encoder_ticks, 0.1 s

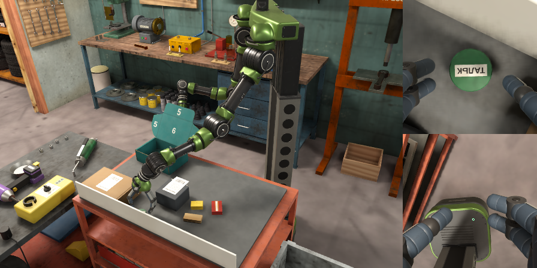R joints 13 3 98 47 -103 88, 490 -216 858, 7 10 -99, -3 -99 -10, 36, tips 0 -27 146, 12 26 146, -12 26 147. L joints 32 38 48 23 -47 115, 674 599 867, 8 33 -94, 97 -25 0, 71, tips 0 44 146, 12 -44 147, -12 -44 147. Torso joints 674. Base. Camera 402 1793 1968, -1 -86 -52, -100 4 -4
2195,2080,3168,2585,879,3045,36,0,-27,146,12,26,146,-12,26,147,2417,2476,2595,2314,1515,3362,71,0,44,146,12,-44,147,-12,-44,147,674,0,0,2048

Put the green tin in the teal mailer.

2195,2080,3168,2585,879,3045,36,0,-28,146,12,26,146,-12,26,147,2421,2498,2525,2338,1560,3327,64,0,38,146,12,-39,147,-12,-40,147,674,0,0,2048
